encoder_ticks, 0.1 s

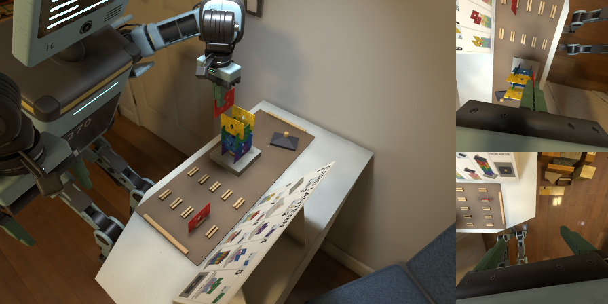R joints 158 60 -89 105 -62 115 -129, 422 -329 342, 0 0 -100, 0 -100 0, 110. L joints 142 34 -84 99 110 -103 -35, 482 145 273, 0 -1 -100, -97 24 0, 1. Torso joints 340. Base. Camera 782 -451 757, -28 64 -72, 90 43 3
3843,2729,1034,3239,1338,3361,584,110,3668,2433,1089,3178,3303,873,1646,1,340,0,0,2048

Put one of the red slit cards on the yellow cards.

3843,2730,1033,3239,1338,3361,583,110,3655,2477,1092,3187,3288,861,1610,0,340,0,0,2048
